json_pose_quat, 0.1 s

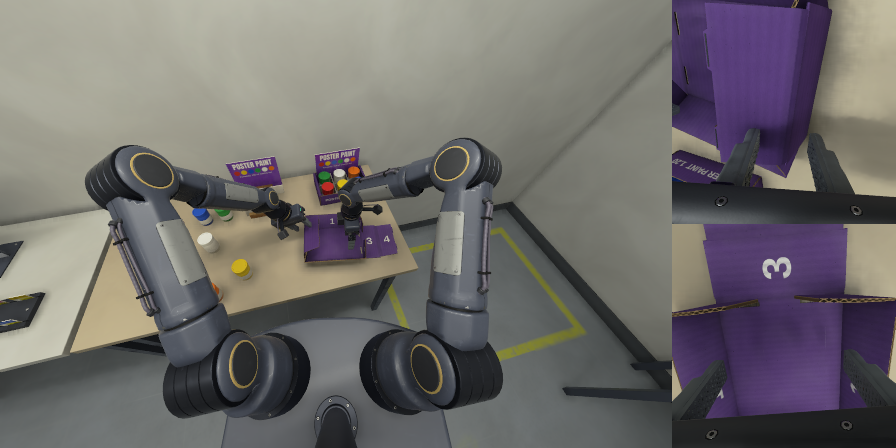R 497 -62 75, 1 0 -100, -100 -6 -1, 108. L 523 112 87, 20 -39 -90, -5 91 -41, 44. Base. Head -1 55. Camera 45 -1 786, 57 -1 -82, -2 -100 0
{"right": {"position": [0.497, -0.062, 0.075], "rotation": [0.003, -0.727, 0.687, -0.002], "gripper": 0.108}, "left": {"position": [0.523, 0.112, 0.087], "rotation": [0.091, -0.047, 0.973, -0.206], "gripper": 0.044}, "base": [0.000, 0.000, 0.000], "head": [-0.025, 0.962]}

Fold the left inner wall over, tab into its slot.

{"right": {"position": [0.499, -0.094, 0.102], "rotation": [0.002, -0.727, 0.687, -0.001]}, "left": {"position": [0.522, 0.114, 0.083], "rotation": [0.089, -0.047, 0.974, -0.202]}, "base": [0.000, 0.000, -0.001]}
